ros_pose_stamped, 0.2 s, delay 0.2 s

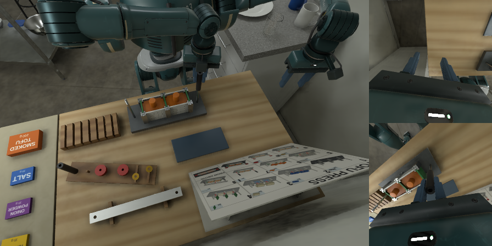R 296 55 176, 0 0 -100, 33 94 0, 19. L 409 351 182, 1 1 -100, -26 -97 -1, 54. Base. Camera 692 -110 669, -44 12 -89, 28 96 -1
right_pose: {position: {x: 0.2962, y: 0.0553, z: 0.1762}, orientation: {x: 0.168, y: 0.986, z: -0.001, w: 0.001}}
right_gripper: {position: 0.0188}
left_pose: {position: {x: 0.4091, y: 0.3509, z: 0.1820}, orientation: {x: -0.991, y: 0.131, z: -0.002, w: 0.007}}
left_gripper: {position: 0.0536}
base: {forward: 0.0000, left: 0.0000, turn_left: 0.000}

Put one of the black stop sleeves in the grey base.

right_pose: {position: {x: 0.2962, y: 0.0555, z: 0.1270}, orientation: {x: 0.168, y: 0.986, z: -0.001, w: 0.001}}
right_gripper: {position: 0.0000}
left_pose: {position: {x: 0.4092, y: 0.3509, z: 0.1819}, orientation: {x: -0.991, y: 0.131, z: -0.002, w: 0.007}}
base: {forward: -0.0001, left: -0.0001, turn_left: 0.000}
